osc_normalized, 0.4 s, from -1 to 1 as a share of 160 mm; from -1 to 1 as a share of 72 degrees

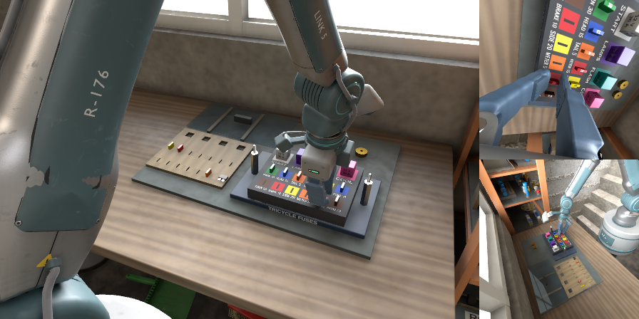R 526 -138 66, 22 0 -98, 98 -1 22, 17. Base. Camera -29 -254 559, 71 37 -60, 44 -90 -4

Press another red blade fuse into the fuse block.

[-0.002, 0.001, -0.075, 0.000, 0.000, 0.000, 0.99, 0.000, 0.000, 0.000]
